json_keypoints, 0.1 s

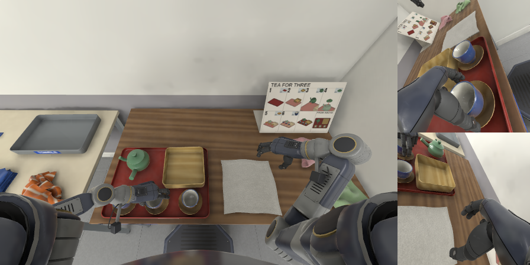R 356 -281 225, 3 3 -100, 62 78 4, 73, tips 15 3 125, 24 91 126, 7 91 125, -10 40 66, -21 39 59. L 246 191 55, 3 -7 -100, -31 95 -7, 95, tips 15 8 124, 23 -101 125, 6 -102 125, -10 -40 65, -21 -39 59. Base. Head 0 54. Camera 105 0 764, 58 0 -81, 0 -100 0
{"right": {"points": [352.5, -285.1, 345.2, 327.4, -317.6, 223.2, 385.0, -244.8, 227.4], "thumb": [15.1, 3.1, 124.5], "index": [23.7, 91.1, 125.7], "middle": [6.5, 90.9, 125.3], "ring": [-9.8, 40.0, 65.7], "little": [-20.9, 39.0, 59.3]}, "left": {"points": [242.4, 198.7, 175.1, 228.4, 245.0, 51.2, 263.6, 136.1, 59.6], "thumb": [15.2, 8.3, 124.2], "index": [23.3, -101.3, 125.3], "middle": [6.2, -101.6, 125.3], "ring": [-9.6, -40.1, 65.4], "little": [-21.4, -39.1, 59.2]}, "base": [0.0, 0.0, 0.000], "head": [-0.002, 0.951]}

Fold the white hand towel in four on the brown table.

{"right": {"points": [352.5, -285.1, 345.2, 327.3, -317.6, 223.3, 385.0, -244.7, 227.5], "thumb": [15.0, 3.2, 124.8], "index": [23.8, 91.2, 125.8], "middle": [6.5, 91.4, 125.3], "ring": [-10.0, 40.6, 66.2], "little": [-21.2, 39.8, 59.7]}, "left": {"points": [242.3, 198.0, 180.1, 228.3, 244.3, 56.2, 263.5, 135.5, 64.7], "thumb": [15.2, 8.8, 124.0], "index": [23.3, -101.5, 125.2], "middle": [6.1, -101.8, 125.3], "ring": [-9.6, -40.2, 65.5], "little": [-21.2, -39.1, 59.3]}, "base": [-0.1, 0.1, 0.000]}
